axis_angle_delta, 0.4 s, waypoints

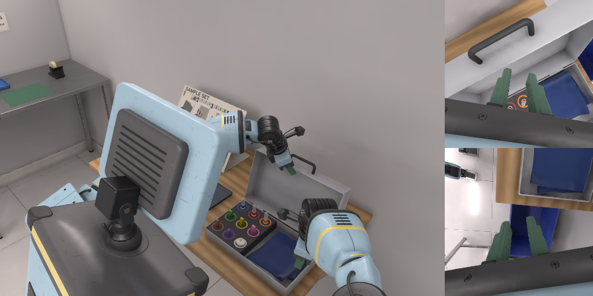R 484 -164 217, 4 15 -99, 90 43 10, 24. L 714 82 279, 50 -12 -86, -53 -83 -20, 24. Base. Camera -94 -525 1022, 53 64 -56, 77 -64 0

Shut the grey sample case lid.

right position: -6.0 -3.4 2.2; rotation: 0.00 0.03 1.00 9.2
left position: 2.3 0.9 3.1; rotation: 0.53 -0.30 -0.79 35.8
base: 0.0 0.0 0.0
